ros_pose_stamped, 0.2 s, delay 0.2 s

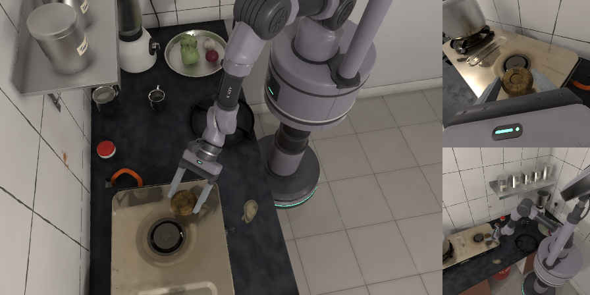R 527 399 161, 54 60 -59, 74 -67 0, 79. Camera 490 777 1104, -9 -49 -87, -98 18 0
pose: {position: {x: 0.5267, y: 0.3994, z: 0.1612}, orientation: {x: -0.815, y: -0.363, z: -0.413, w: 0.184}}
gripper: {position: 0.0789}

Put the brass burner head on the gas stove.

pose: {position: {x: 0.5685, y: 0.4472, z: 0.1485}, orientation: {x: -0.815, y: -0.363, z: -0.412, w: 0.184}}
gripper: {position: 0.0689}
